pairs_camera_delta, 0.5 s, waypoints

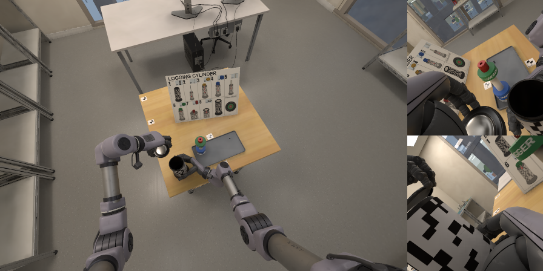R -133 170 832, -97 25 -5, -24 -88 40, 96, tips 15 -12 123, 26 106 124, 5 106 125, -16 107 121, -40 102 103. L -196 66 732, 0 41 91, -78 57 -25, 67, tips 16 -6 125, 24 -87 126, 5 -88 125, -12 -43 56, -28 -40 51. Base. Head -11 66. Camera 1802, 0 -41 -91

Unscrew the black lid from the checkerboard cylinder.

R: position x=+140 y=-20 z=-78 rotation rx=+4.3 ry=+15.2 rz=-1.8 thumb thumb_x=+0 thumb_y=+0 thumb_z=-1 index index_x=+0 index_y=+0 index_z=+0 middle middle_x=+0 middle_y=+0 middle_z=+0 ring ring_x=+1 ring_y=+0 ring_z=+0 little little_x=+0 little_y=+0 little_z=+0 | L: position x=+1 y=+1 z=+0 rotation rx=-0.1 ry=+0.0 rz=+0.0 grip=-14 thumb thumb_x=+3 thumb_y=-42 thumb_z=-9 index index_x=-2 index_y=+21 index_z=-2 middle middle_x=+0 middle_y=+22 middle_z=-4 ring ring_x=+0 ring_y=+0 ring_z=+0 little little_x=+0 little_y=+0 little_z=+0 | base forward=+0 left=+0 turn_left=+0.0
